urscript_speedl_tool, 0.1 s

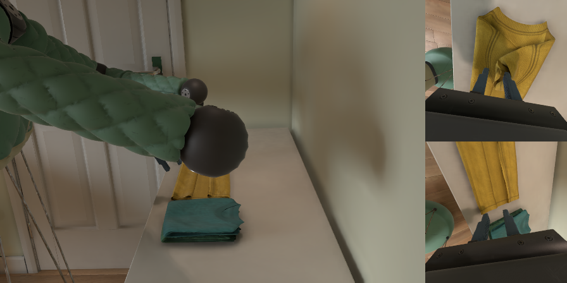R -138 445 1068, 47 88 -2, 88 -48 -3, 31. L -77 505 1314, 0 100 0, 100 0 -4, 33. Base. Camera 1314, -2 34 94, 100 5 0

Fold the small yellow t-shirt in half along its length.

speedl(in_tool([0.000, 0.000, 0.000, 0.00, 0.00, 0.00]), a=5) # right
rq_move(184) # right
speedl(in_tool([-0.004, 0.010, 0.055, 0.00, 0.00, 0.00]), a=5) # left
rq_move(179) # left
set_base([0.000, 0.000, 0.00])
